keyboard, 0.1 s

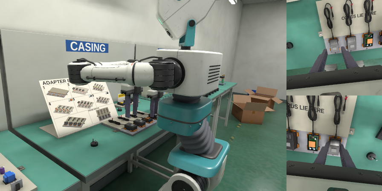R 90 388 1130, -1 100 0, 58 0 81, 38. L -48 325 934, 0 100 0, 58 0 81, 51. Base. Camera 1227, 1 23 97, 100 -5 0

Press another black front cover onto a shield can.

R> z18
